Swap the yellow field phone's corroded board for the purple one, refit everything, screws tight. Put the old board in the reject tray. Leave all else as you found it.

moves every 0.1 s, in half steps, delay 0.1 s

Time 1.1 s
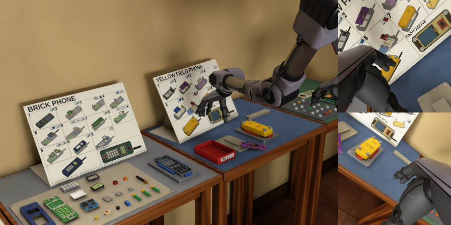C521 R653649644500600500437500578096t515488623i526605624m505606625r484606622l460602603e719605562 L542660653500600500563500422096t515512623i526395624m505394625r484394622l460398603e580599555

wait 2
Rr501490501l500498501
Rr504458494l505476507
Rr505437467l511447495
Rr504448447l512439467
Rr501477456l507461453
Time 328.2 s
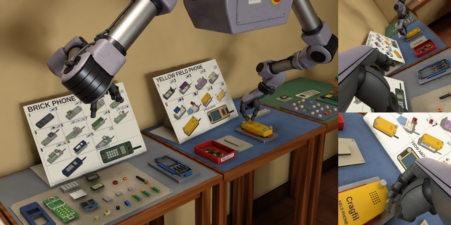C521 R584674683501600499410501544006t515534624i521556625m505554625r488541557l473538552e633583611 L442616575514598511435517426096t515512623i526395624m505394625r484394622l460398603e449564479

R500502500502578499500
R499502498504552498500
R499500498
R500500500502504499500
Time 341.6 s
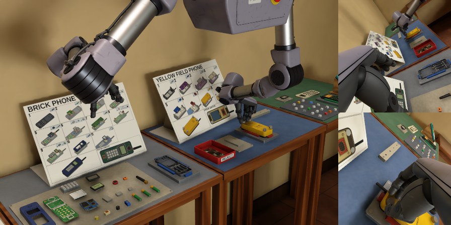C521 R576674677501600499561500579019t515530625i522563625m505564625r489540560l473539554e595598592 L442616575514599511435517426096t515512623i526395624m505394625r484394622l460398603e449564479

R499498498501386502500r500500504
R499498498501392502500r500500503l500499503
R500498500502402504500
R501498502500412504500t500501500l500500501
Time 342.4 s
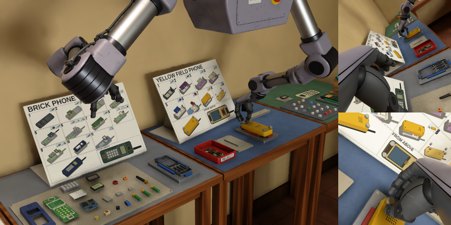C521 R576674677501600500428501569018t515530625i522563625m505564625r489540566l473538560e626588596 L442616575514598511435517426096t515512623i526395624m505394625r484394622l460398603e449564479

R498498501499410503500
R499496503498400501500
R499496503496392502500
R497496503496390502500
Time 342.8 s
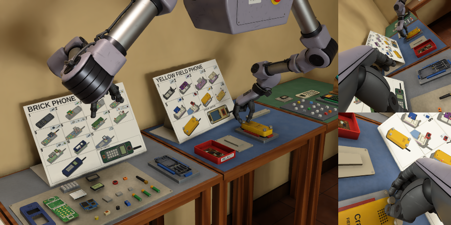C521 R577674677502600501400502504018t515530625i522563625m505564625r489540566l473538560e631584613 L442616575514598511435517426096t515512623i526395624m505394625r484394622l460398603e449564479

R499498503496388502500
R498498501496386502500
R496496502497384499500
R496498502497384499500
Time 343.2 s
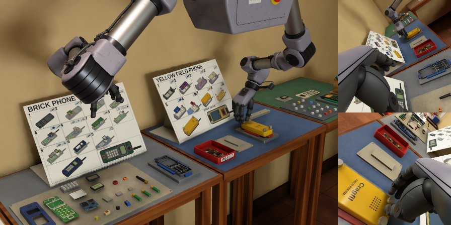C521 R577674677500600501431501428018t515530625i522563625m505564625r489540566l473538560e616588628 L442616575513599511435517426096t515512623i526395624m505394625r484394622l460398603e449564479

R496498502497386499500
R496498502497384497500
R496498500498398496500
R496496500499438498500
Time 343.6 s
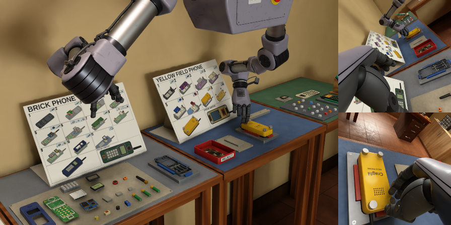C521 R577674677499600500509500400018t515530625i522563625m505564625r489540566l473538560e593591633 L442616575513599511435517426096t515512623i526395624m505394625r484394622l460398603e449564479

R500498500499480498500
hold
hold
R497502499t500503500i500498500m500498500
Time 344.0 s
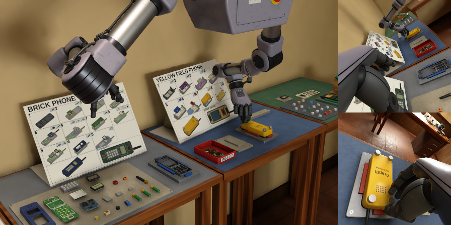C521 R576674677500600500526500403018t515530625i522563625m505564625r489540566l473538560e587592632 L442616575514599511435517426096t515512623i526395624m505394625r484394622l460398603e449564479

Rt500506500i500495500m500495500
R497504499t500506500
Rt500506500i500495500m500495500
R499502498500504500500t500501499i500495500m500495500
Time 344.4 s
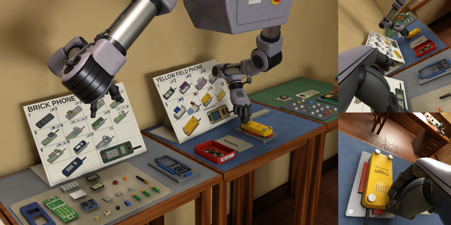C521 R576674677500600500526500403009t515535625i522559626m505559625r489540566l473538560e587592632 L442616575514599511435517426096t515512623i526395624m505394625r484394622l460398603e449564479

R499502498500508500500i500499500m500495500
R499502498500510500500i500500499m500495500
R500500500500514500500t500506499i500497499m500499499
R500500500500524500500t501511497i499494498m500499498r500500498l500500498
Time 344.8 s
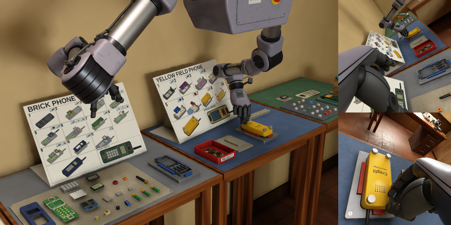C521 R576674677500600500518500402008t515534624i521559625m505555626r489540566l473538560e588592633 L442616575514599511435517426096t515512623i526395624m505394625r484394622l460398603e449564479

R500500500500538500500t501512497i499493498m500499498r500500497
R500500500500566500500t501510497m500497498l500500497
R499500498500596500500r500500497
R499500498501608502500t502510497r500500497l500500498
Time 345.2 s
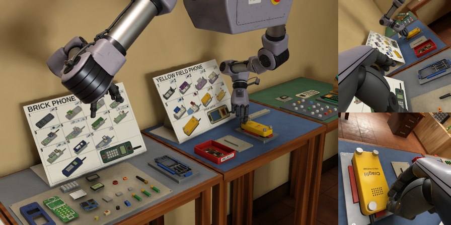C521 R576674677501600501471501404006t514536624i521558626m505555625r489540563l473538557e598591633 L442616575514598511435517426096t515512623i526395624m505394625r484394622l460398603e449564479

R499500498501610502500t503511497i499492498l500500498
R497498499499612503500t503512497m500496499r500500497l500500498
R497498499500612504500t503513496l500500498
R498500501502608504500m500497499r500501497l500501498
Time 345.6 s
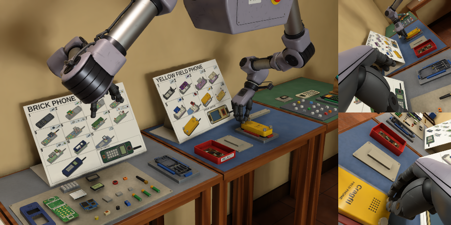C521 R576674677502600500414501449006t514536625i521558626m505555625r489540560l473538555e615588628 L442616575514598511435517426096t515512623i526395624m505394625r484394622l460398603e449564479

R498500501503608501500i499492497l500501498
R497500499503608501500
R497500499503604501500r500501498l500501498
R496500502503598501500
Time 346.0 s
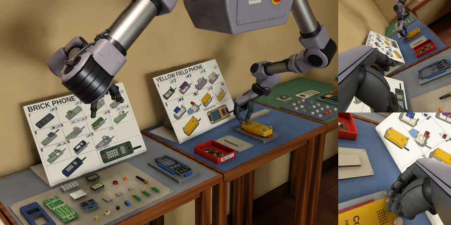C521 R576674677501600498406502535005t514536625i521558626m505554625r488541557l473539552e630585609 L443616575514598511435517426096t515512623i526395624m505394625r484394622l460398603e449564479

R496500502504590500500
R497500503504584500500
R497500503504584500500
R496500502504584498500
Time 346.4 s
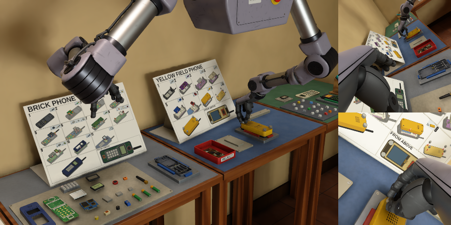C521 R576674677500600499448501586005t515536625i521557626m505554624r488542556l472540551e623590593 L442616574514599511435517426096t515512623i526395624m505394625r484394622l460398603e449564479

R497500503504588498500
R497500503502594499500
R497500503501600497500
R497500503503606497500
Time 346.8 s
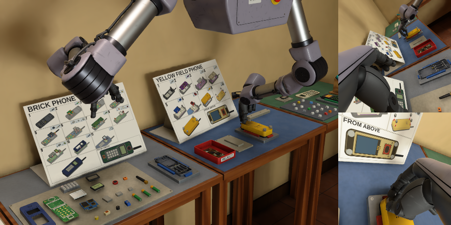C521 R576674677499600499506502600005t514536625i521557626m505554624r488542556l472540551e613593588 L443616574514599511435517426096t515512623i526395624m505394625r484394622l460398603e449564479

R500500504503610497500
R500500504501612497500
R499498503499610498500
R499498503499610498500
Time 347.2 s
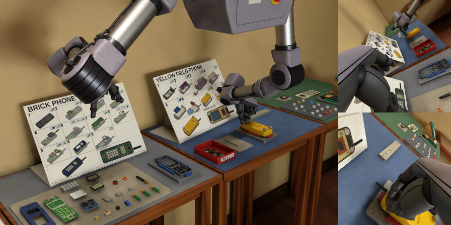C521 R576674677499600500578501563005t514536625i521557626m505554624r488542556l472540551e596598592 L442616574513599511435517426096t515512623i526395624m505394625r484394622l460398603e449564479

R499500503498608496500
R499498503498610496500
R501498502499610498500
R501500502497610499500
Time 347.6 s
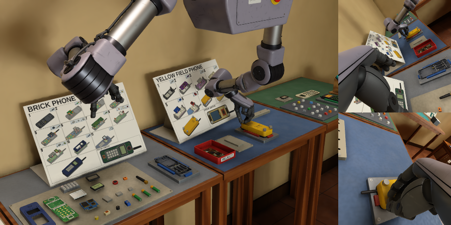C521 R576674677499600501597501476005t514536625i521557626m505555625r488542556l472540551e581598613 L442616575513599511435517426096t515512623i526395624m505394625r484394622l460398603e449564479

R500500500497590499500
R500498500497548499500
Rt504513496m500498499r500501500l500501500
Rt504511496m500499499
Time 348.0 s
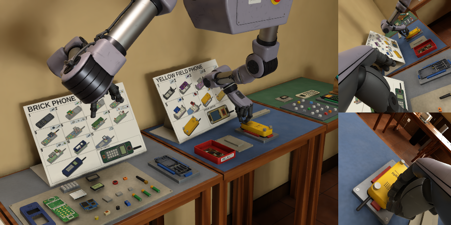C521 R576674677500600500579500438005t514536624i521558626m505555625r488542556l472540551e580596622 L442616575514599511435517426096t515512623i526395624m505394625r484394622l460398603e449564479

hold
hold
Rt503512497
R503500501
hold
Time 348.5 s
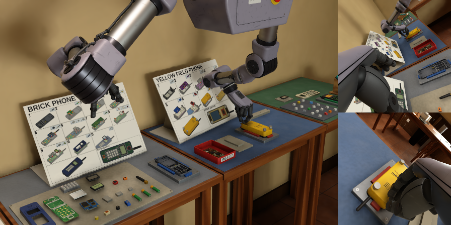C521 R576674677500600500579500439006t515536625i521558626m505555624r488543556l472540551e580596623 L442616575514599511435517426096t515512623i526395624m505394625r484394622l460398603e449564479

Rt503513496m500498500
Ri499491497
hold
Rt502511496i499493497
R503500501500496500500t501504499i500497499m500499500
R503498501500486500500t500499500i500501500m500501500
R502498499500450500500
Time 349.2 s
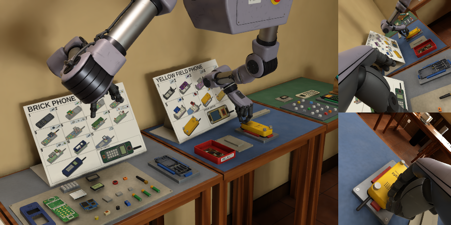C521 R576674677500600500581500441006t515535625i521558626m505555625r488543556l472540551e580596622 L442616575514599511435517426096t515512623i526395624m505394625r484394622l460398603e449564479

R500498500502410499500i500501500m500502500
R498500501502390499500t500499500i500501500m500502500
R498498501500386500500t500498500i500503500m500503500
R498498501500386500500t500494500i501505500m500507500r500499502l500499502
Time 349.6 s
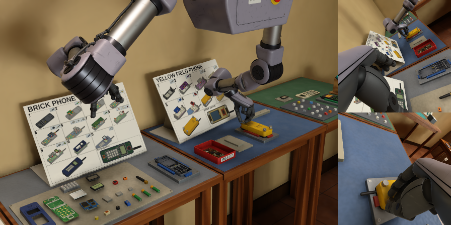C521 R576674678500600499599500513011t515533625i522560626m505558625r488543556l472540551e584599605 L442616575514599511435517426096t515512623i526395624m505394625r484394622l460398603e449564479

R497498499502386499500t500496500m500507500r500498506l501498505
R499500498502384499500i500502500m500504500r500497507l501498506
R499500498501386502500t500500499r500498506l500498505
R500500500501384502500r500499505l500499503
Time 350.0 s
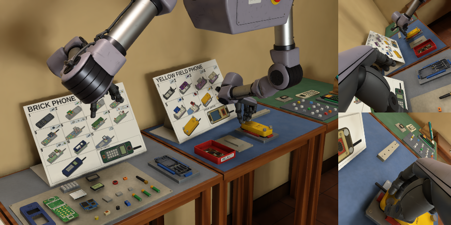C521 R576674677501600499554500584020t515529625i522564626m505564625r489540563l473538557e599597590 L442616575514598511435517426096t515512623i526395624m505394625r484394622l460398603e449564479

R499500498501386502500r500500503l500500502
R499498498501392502500
R500498500500400504500l500500501
R500498500500408504500
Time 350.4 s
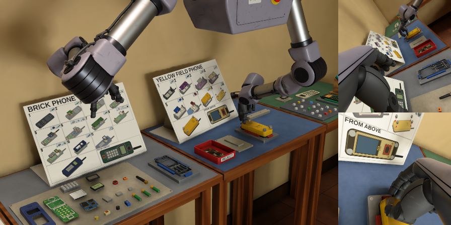C521 R576674677502600499477501597019t515530624i522564626m505564625r489540566l473538559e616592588 L442616575514598511435517426096t515512623i526395624m505394625r484394622l460398603e449564479

R501498502501414502500
R500500500499414503500
R501498502499414503500
R499498503499412503500
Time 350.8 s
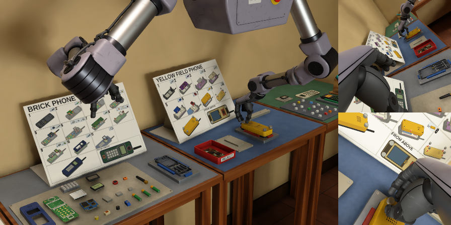C521 R576674677502600501423501564019t515530624i522564626m505564625r489540566l473538559e628587599 L442616575514598511435517426096t515512623i526395624m505394625r484394622l460398603e449564479

R498498501496410502500
R498498501496404502500
R498498501496396502500
R498496501496388502500
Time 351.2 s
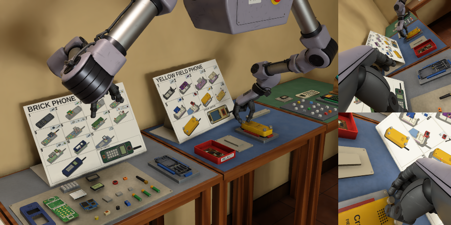C521 R577674677502600501400502498019t515530624i522564626m505564625r489540566l473538559e629585617 L443616575514598511435517426096t515512623i526395624m505394625r484394622l460398603e449564479

R497496503496384502500
R499498503496386502500
R498498501496386500500
R496498500497384499500
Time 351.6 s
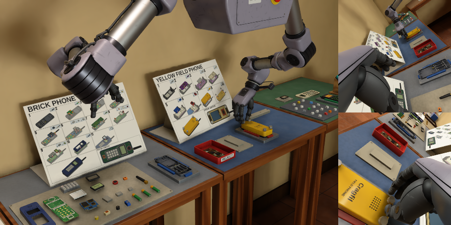C521 R577674677500600501428501430019t515530624i522564626m505564625r489540566l473538559e616588628 L442616575513599511435517426096t515512623i526395624m505394625r484394622l460398603e449564479

R496498500497384499500
R497498499497386497500
R496496502497392497500
R494498501498434496500
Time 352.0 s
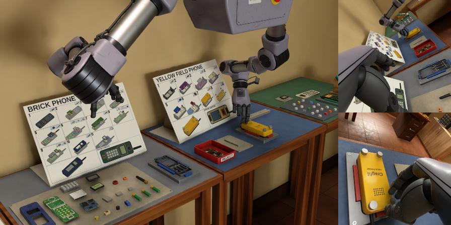C521 R577674678499600500507501400019t515530624i522564626m505564625r489540566l473538559e593591633 L442616575513599511435517426096t515512623i526395624m505394625r484394622l460398603e449564479

R497498499499478498500
hold
hold
hold
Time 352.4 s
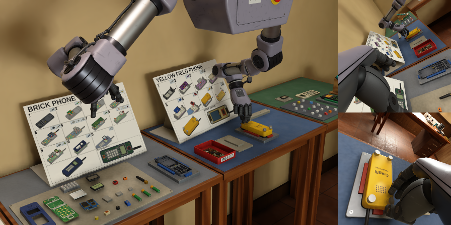C521 R576673678500600500526500403019t515530624i522564626m505564625r489540566l473538559e587592632 L442616575514599511435517426096t515512623i526395624m505394625r484394622l460398603e449564479

hold
hold
R498502501
hold
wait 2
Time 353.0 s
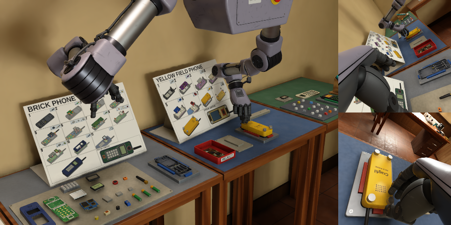C521 R576674678500600500526500403019t515530624i522564626m505564625r489540566l473538559e586592632 L442616575514599511435517426096t515512623i526395624m505394625r484394622l460398603e449564479

R501500497t500501500i500496499m500499500
R501502497t500504500i499493499m500495500
R501504497
R502504499t500504500i500496500m500495500
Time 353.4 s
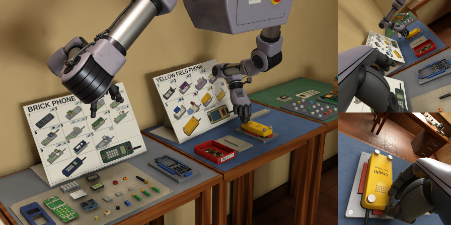C521 R576674677500600500525500403014t515532624i522559625m505561625r489540566l473538559e587592632 L442616575514599511435517426096t515512623i526395624m505394625r484394622l460398603e449564479

R502502499500502500500t500503500i500500501m500495500
R500500500500508500500t500499500i500501500m500495500
R500500500500512500500m500495500
R500500500500514500500t500501500i500498500m500499500
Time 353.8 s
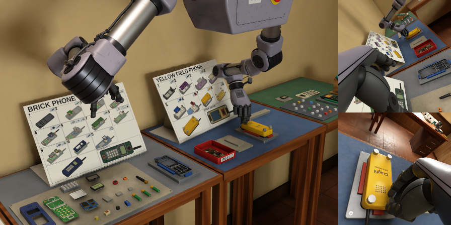C521 R576674677500600500521500402010t515532624i521559625m505555626r489540566l473538559e587592632 L442616575514599511435517426096t515512623i526395624m505394625r484394622l460398603e449564479

R500500500500522500500t501506499i500495499m500498498r500500499l500500499
R500500500500538500500r500500497l500500497
R500500500500568500500t501506499
R500500500500594500500t501507498m500498499r500500497
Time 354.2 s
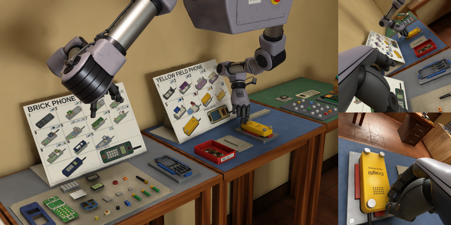C521 R576674677501600500489500401007t515534624i521557625m505555624r489540563l473538557e594591634 L442616575514598511435517426096t515512623i526395624m505394625r484394622l460398603e449564479

R500500500501608502500t501508498i500496499r500500497l500500498
R500500500501610502500t501508497i500495498m500497499l500500498
R500498500501612502500t501509497i499494498r500500497l500500498
R499500498501610502500t502510497i499493497m500496498r500501497l500501498
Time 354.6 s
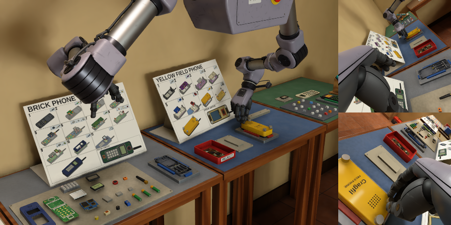C521 R576674677502600500427501431006t514535624i521557625m505555625r489540560l473538555e609589630 L442616575514598511435517426096t515512623i526395624m505394625r484394622l460398603e449564479

R499500498501612502500l500501498
R498498501501612502500r500501498l500501498
R500498500503606501500m500497499r500501498l500501498
R500500500503602501500
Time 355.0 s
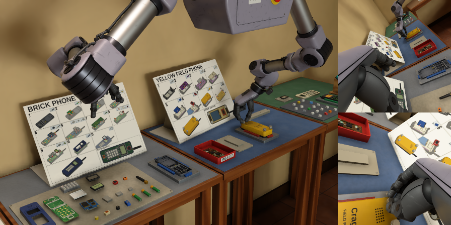C521 R576674677502600499402502517006t514535624i521557625m505554624r488541557l473539552e630585614 L442616575514598511435517426096t515512623i526395624m505394625r484394622l460398603e449564479

R500500500503596501500
R498500501504588500500r500501499l500501499
R498500501504584500500
R498498501504586500500
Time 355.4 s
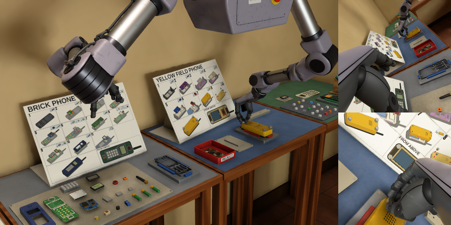C521 R576674677501600498429502570006t515535624i521557625m505554625r488542556l472540551e628587601 L442616575514598511435517426096t515512623i526395624m505394625r484394622l460398603e449564479

R498498501504586498500
R498500501504590498500
R498502501504594498500
R499500503502600499500
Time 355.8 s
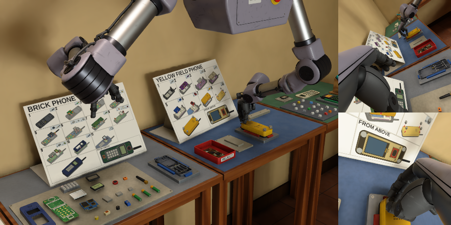C521 R576674677500600499487501599006t515535624i521557625m505554625r488543555l472540551e617592589 L442616575514599511435517426096t515512623i526395624m505394625r484394622l460398603e449564479

R501500502502606499500
R501500502501610497500
R501498502501612497500
R501498502501610497500
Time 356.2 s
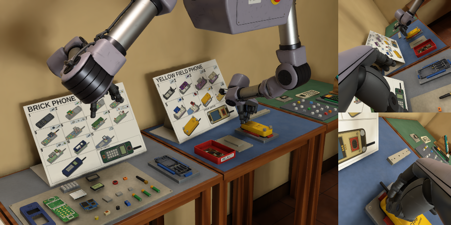C521 R576674677499600500570501572006t514535624i521557625m505554624r488543555l472540551e596598592 L442616574513599511435517426096t515512623i526395624m505394625r484394622l460398603e449564479

R501500502498612496500
R501500502498612496500
R501498502499612498500t502511496m500499499
R502498499499610498500
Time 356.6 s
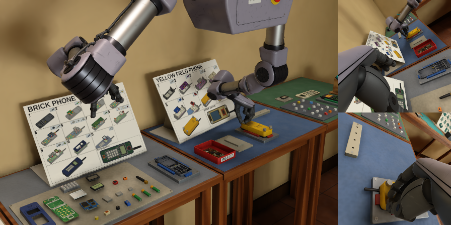C521 R576675677499600501600501496006t514535624i521557625m505554624r488543555l472540551e583598608 L442616575513599511435517426096t515512623i526395624m505394625r484394622l460398603e449564479

R502500499497610499500
R503498501497590499500
R502498499497548499500
hold
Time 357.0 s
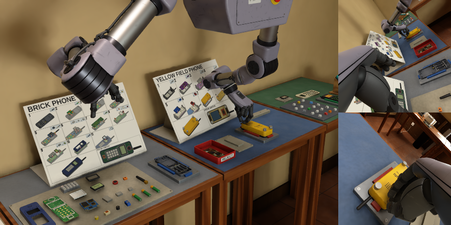C521 R576674677500600501580500440006t514535623i521557625m505555624r488543555l472540551e580596621 L442616575513599511435517426096t515512623i526395624m505394625r484394622l460398603e449564479

R500500500
hold
Rt503507499i500495499m500499501
R502500499500498500500t502504499i500497499m500499500
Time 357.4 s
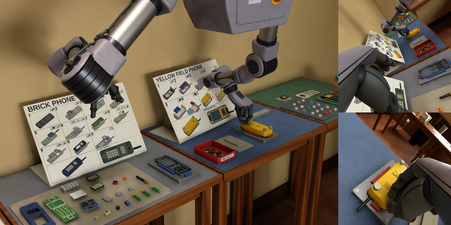C521 R576674677500600500579500439006t514535624i521557625m505555625r488543555l472540551e580596623 L442616575514599511435517426096t515512623i526395624m505394625r484394622l460398603e449564479

R502498499500494500500t500501500i500499500m500500499
R501498502500470500500t500500499i500500499m500501499
R499498503500428500500t500500499i500501500
R498498501500398500500t500499499m500501500
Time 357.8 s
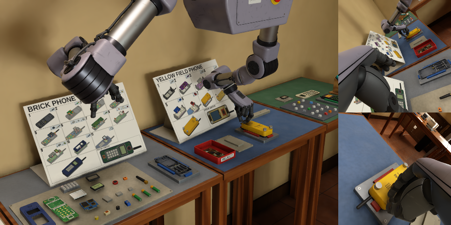C521 R576674678500600500589500454008t514534624i521558625m505556624r488543555l472540551e580596620 L442616575514598511435517426096t515512623i526395624m505394625r484394622l460398603e449564479

R498498501500388500500t500499500i500501500m500501500
R498500501502386499500t500497500i500503500m500504500
R499500498502386499500
R499498498500386500500t500499500i500503500m500503500r500500501l500500501
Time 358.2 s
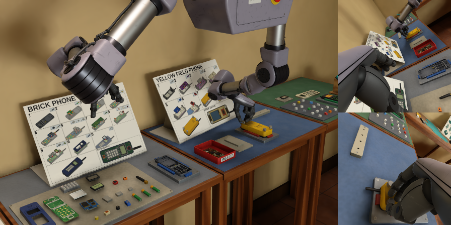C521 R576674678500600499594500535012t514532623i522560625m505558624r488543555l472540551e586599603 L442616575514599511435517426096t515512623i526395624m505394625r484394622l460398603e449564479

R499498498501384502500t500500501i500503500m500504501r500499505l500499504
R500500500501386502500t501499501
R502500499501386502500r500499505l500499505
R499500498502392504500r500499505l500499504
